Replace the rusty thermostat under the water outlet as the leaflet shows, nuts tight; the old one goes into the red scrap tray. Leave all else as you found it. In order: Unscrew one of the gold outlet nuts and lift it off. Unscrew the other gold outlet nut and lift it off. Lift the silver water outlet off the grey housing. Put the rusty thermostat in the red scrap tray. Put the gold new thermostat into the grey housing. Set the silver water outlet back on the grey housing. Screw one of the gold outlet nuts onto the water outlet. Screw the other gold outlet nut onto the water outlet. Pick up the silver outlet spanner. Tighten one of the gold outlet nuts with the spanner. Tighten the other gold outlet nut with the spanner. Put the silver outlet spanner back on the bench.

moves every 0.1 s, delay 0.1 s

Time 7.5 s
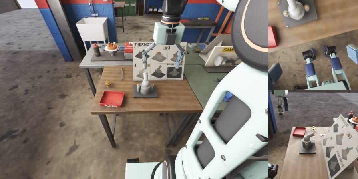C545 R531573357500600500600500502138e535503269

hold
B502502498
B505507493
B511513487
B517519480
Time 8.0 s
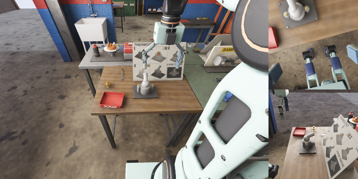C545 R531573357500600500600500502138e534503270

B521524475
B525529470
B527531468
B528533466
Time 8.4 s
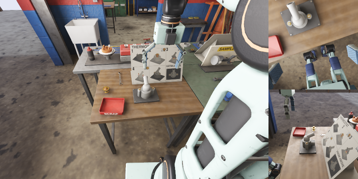C545 R531573357500600500600500502138e536503268

B529533465
B529532466
B526530469
B522526472
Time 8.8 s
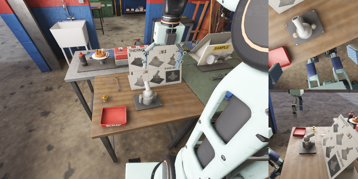C545 R531573357500600500600500502138e536503268

B519522477
B514517483
B509510489
hold
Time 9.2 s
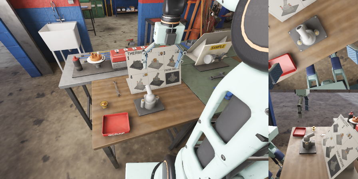C545 R531573357500600500600500502138e535503269

hold
hold
hold
hold
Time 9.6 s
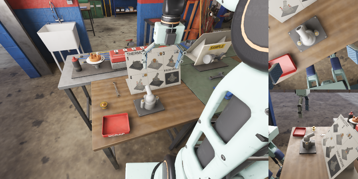C545 R531573357500600500600500502138e535503269

hold
R501507501500509500460
R503515502500520499460
R505525504500533499460
R506533504500543500460
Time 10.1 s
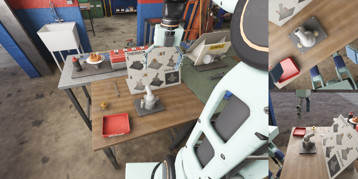C545 R532578358501600500598499481125e535504271

R506537504500548500460
R506537505501549500460
R506537505501550500460
R507537505501550500460
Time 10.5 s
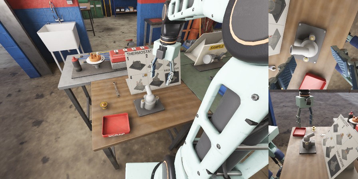C545 R535596361500600500553500415061e536505276

R506537505501550500460
R506534504501547500472
R505527503500537500500
R503518503500525500500
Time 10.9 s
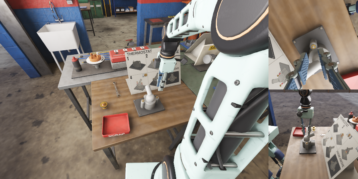C545 R538610362500600500493500400019e536506282

R501509502501513499500
R501503500
R500500500500500500500
R500500500
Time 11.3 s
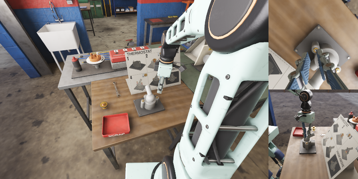C545 R538613363500600500476500403019e536507284

R500501500500500500500
R500509498
R499518496
R499527496
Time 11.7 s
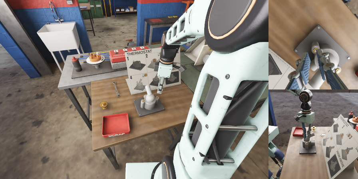C545 R538617362500600500476500403019e536507285

R499529497
R500524498
R500514499
R500506499
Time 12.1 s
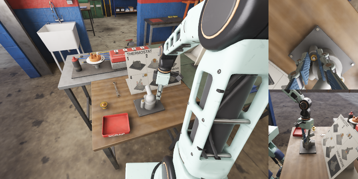C545 R538627361500600499476500403019e536508288

hold
hold
R500503500500500500491
R499503500500500500491
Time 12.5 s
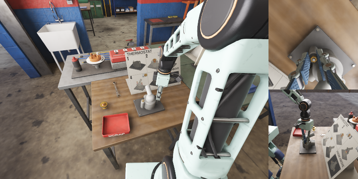C545 R538627362500600500476500403014e536508289

R500503501500500500483
R499502499
hold
hold
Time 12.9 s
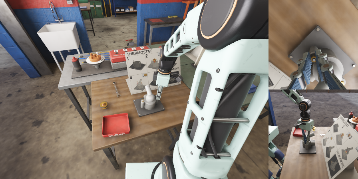C545 R538627362500600500476500403012e536508289

hold
hold
R499502501500477500500
R499501502500454500500
R499501503499445500500
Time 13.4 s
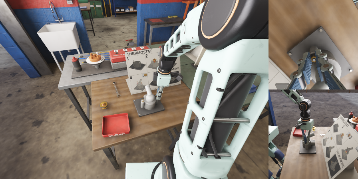C545 R538627362500600500520500402012e537509289

R498500502499444500500
R497500502499444500500
R497500502500445501500
R497499501500448501500
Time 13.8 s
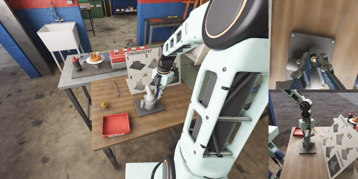C545 R537627363500600500580500441012e540509290

R497499500499456500510
R498499500499474500509
R499499500
hold
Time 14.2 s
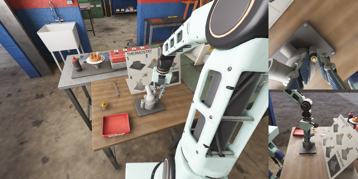C545 R537627363500600500598500479021e541509290

R500500500500504500500
R501500499500525500500
R502500499501547500500e498499498
R502500498501556500500
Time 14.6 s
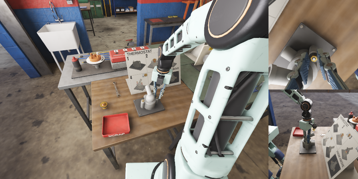C545 R537627363500600500584500445021e540509290

R503500497500559500500
R501500497500559500500
R501500497500559500500
R501500497500559500500
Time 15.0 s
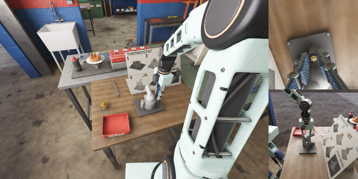C545 R538627362500600500510500400021e537509289

R500500497500558500500
R499500497500554499500
R498500498500547499479
R499500499501528500500
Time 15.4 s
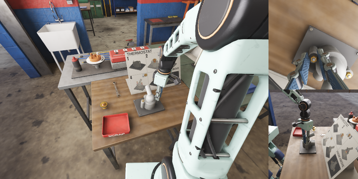C545 R538627361500600500435500424021e535508288

hold
R500500500500501500500
hold
hold
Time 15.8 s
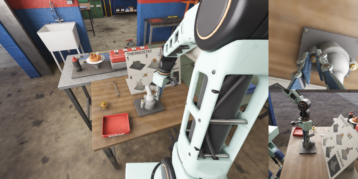C545 R537627361500600500429500430012e534508288

R500500500500495500500
R500500501500475500500
R501499502499453500500
R501499503499443500500
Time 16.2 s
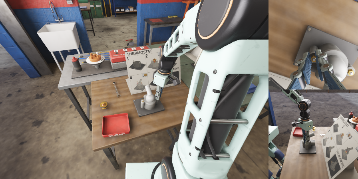C545 R538627361500600500459500409012e535508288

R500500503500441500500
R499500503500441501500
R498500503500441501500e510501502
R498500502500442500500
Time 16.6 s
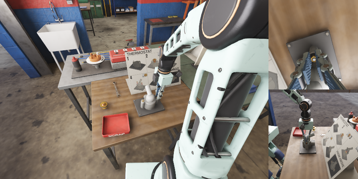C545 R538627363500600500545500411012e538509289

R497500502500442500500
R497500501500446501500
R497500501499454501510
R498500500499472500509
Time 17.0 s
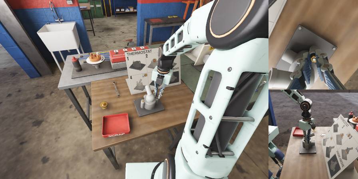C545 R537627364500600500595500470012e541509290

R499500500500490500500
hold
R500500499500505501500
R501500499500525500500
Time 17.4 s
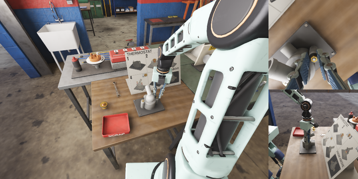C545 R537627363500600500597500476021e541509290

R502500499500547500500
R502500498500557500500
R503500497500559500500
R502500497500559499500
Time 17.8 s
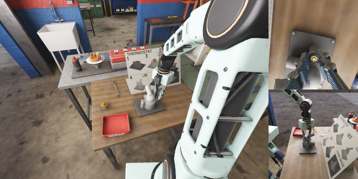C545 R538627363500600500551500414021e539509289

R501500497500558499500
R500500497500559500500
R500500497501558500500
R499500497500554499500
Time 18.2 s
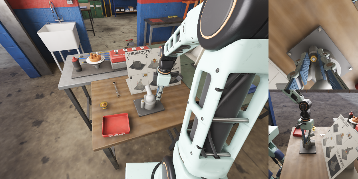C545 R538627361500600500457500410021e535508288

R498500498500546500479
R499500499500528500500
hold
R500500499500501500500
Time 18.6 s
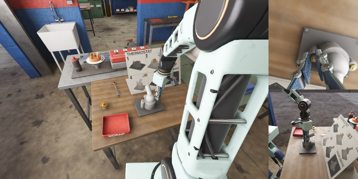C545 R537627361500600500429500430012e534508288

R500500500500496500500e504500499
R500500501500475500500
R501500502500453500500
R501500503500444500500
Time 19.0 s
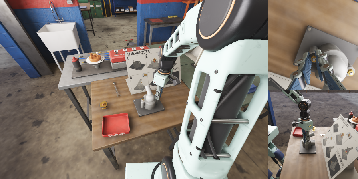C545 R538627361500600500469500405012e536508288

R500500503500441500500
R499500503500440500500
R499500503500441500500
R498500502499442500500
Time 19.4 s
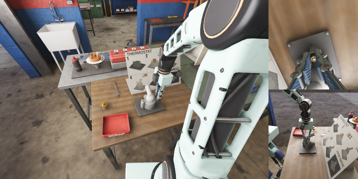C545 R538627363500600500554500416012e538509289

R497500502499442500500
R497500501499445501500
R497500501500454501510
R498500500500472501509
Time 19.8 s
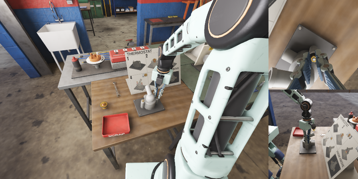C545 R537627363500600500596500470014e541509290

hold
hold
R500500500500505500500
R501500499500525500500
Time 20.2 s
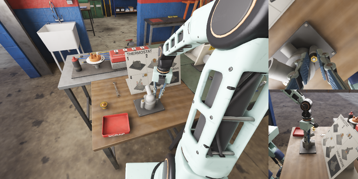C545 R537627363500600500596500472021e541509290

R502500499500547500500
R502500498500557499500
R502500498500558499500e497499498
R502500497500559500500
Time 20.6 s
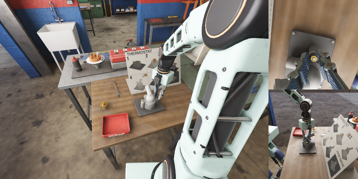C545 R538627363500600500552500414021e539509289

R502500497500559500500
R500500497500559500500
R499500497501558500500
R499500497501555499500
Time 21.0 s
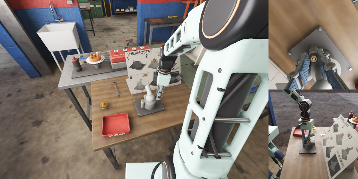C545 R538627361500600500457500410021e536508288

R499500497500547499479
R499500499500528500500
hold
hold
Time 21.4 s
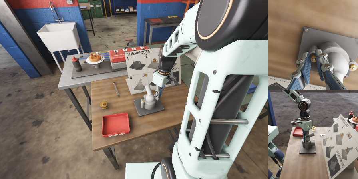C545 R537627361500600500429500430013e535508288

hold
hold
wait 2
R501500500500476500500
R501500502499451500500
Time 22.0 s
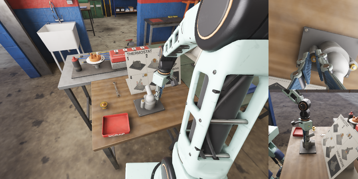C545 R537627361500600500432500427012e535508288

R501500502499441500500
R500500503500442500500
R500500503500442501500
R499500503500441501500
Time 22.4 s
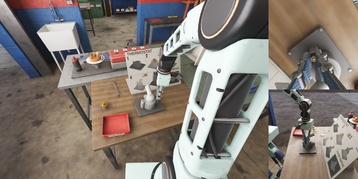C545 R538627362500600500513500401012e538509289

R498500503500441500500
R497500502500442500500
R497500502500446500500
R497500501500454500510e509501501
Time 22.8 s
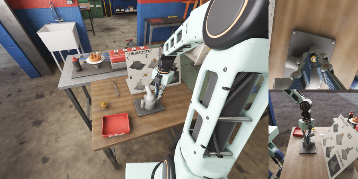C545 R537627363500600500589500455012e540509290

R498500501500472500509
R499500500
hold
hold
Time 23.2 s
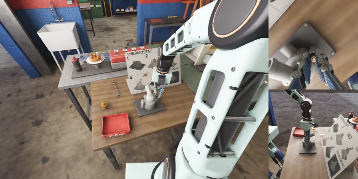C545 R537627363500600500598500479012e542509290

hold
hold
hold
R500500500500504500500
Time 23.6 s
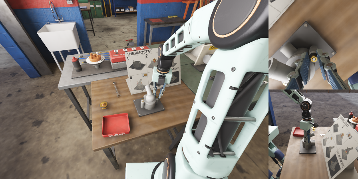C545 R537627363500600500598500478021e542509290

R501500500500525500500
R502500499500547500500
R503500498500557500500
R503500497500558500500
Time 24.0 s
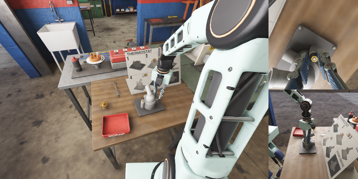C545 R537627363500600500577500436021e540509289

R502500497500558500500
R501500497500559500500
R500500497500559500500
R499500496500558499500
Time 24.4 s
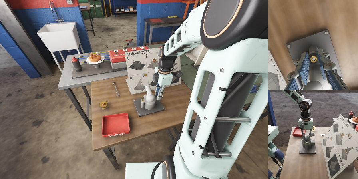C545 R538627362500600500498500400021e537508289

R499500497500554499500
R499500498501547500479
R500500499501528500500
R500500499500509500500
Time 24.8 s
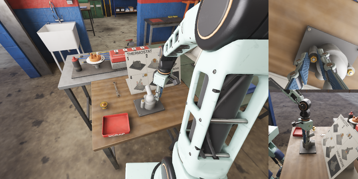C545 R537627361500600501430500429013e534508288

hold
hold
hold
R500500500500496500500
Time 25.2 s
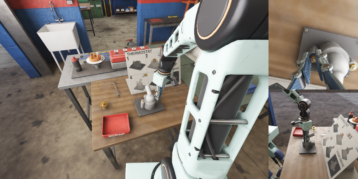C545 R538627361500600500429500430012e534508287

R500500501500476500500
R501500502499453500500
R501500503499442500500
R500500503500442500500
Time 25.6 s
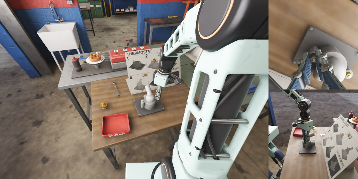C545 R538627361500600500469500405012e536508288

R499500503500441500500
R498500503500441501500
R498500502500441501500e510501502
R497500502500442500500
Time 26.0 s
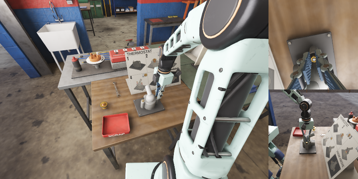C545 R538627363500600500564500423012e539509289

R497500501500446500500
R497500501499453500510
R498500500499472500509
hold
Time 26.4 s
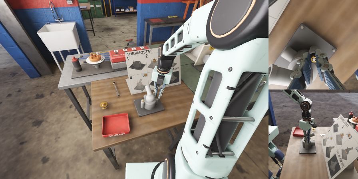C545 R537627363501600500597499476016e541509290

R499500500500499501500
R499500500500504501500
R501500499500525500500
R502500499500548500500
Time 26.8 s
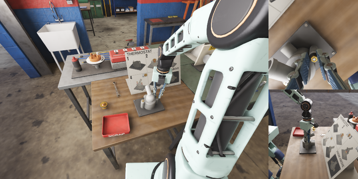C545 R537627363500600500593500463021e541509290

R503500498500557500500
R503500497500558499500
R502500497500558499500
R501500497501559500500
